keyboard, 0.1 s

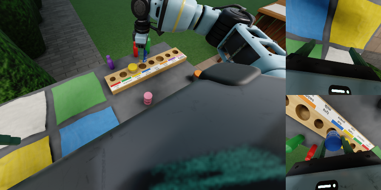R -2 351 459, 0 100 -1, -17 -1 -99, 48. L -419 302 -13, 0 100 0, -86 0 -52, 110. Base. Head -31 61. Camera 1285, 0 87 49, 100 0 0

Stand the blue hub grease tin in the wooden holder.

R> d1 f10 w2 x7
